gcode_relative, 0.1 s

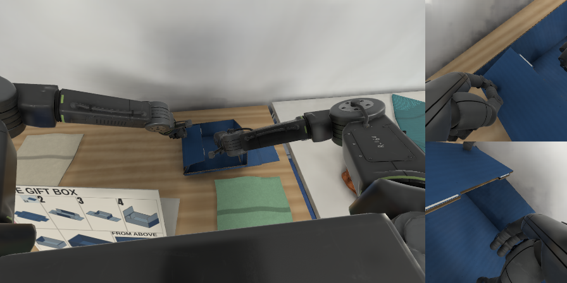R 471 -71 45, 0 1 -100, 98 21 0, 37, tips 13 14 104, 18 65 105, 4 64 105, -10 64 102, -23 66 92. L 469 75 114, -32 -16 -94, -95 0 32, 0, tips 27 -66 79, 23 -93 102, 5 -34 54, -8 -31 49, -19 -31 46. Base. Head -6 57. Camera 122 -8 648, 54 -5 -84, -10 -99 0

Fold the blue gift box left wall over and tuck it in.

T1 G91 G1 X5.9 Y0.5 Z9.7 A0.9 B0.9 C-0.6 S36.0
